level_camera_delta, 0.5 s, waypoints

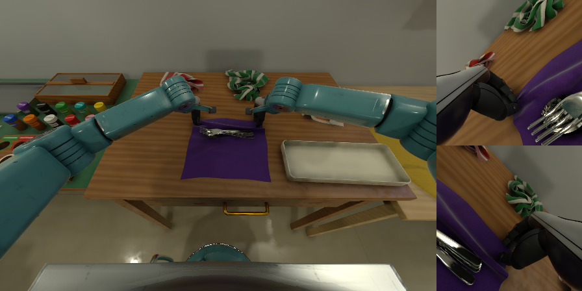R 153 456 434, 0 100 -3, -1 3 100, 16, tips 15 32 124, 21 62 125, 4 63 125. L -85 457 439, 0 100 -3, 1 -3 -100, 4, tips 15 -38 123, 21 -56 124, 4 -58 124. Base. Head 0 55. Camera 1291, 0 82 58, 100 0 0

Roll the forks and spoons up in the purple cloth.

R501503495501500500530t500488500i501522500m500517500 L500502500502500500504t500502501i500498501m500500500 B500499500
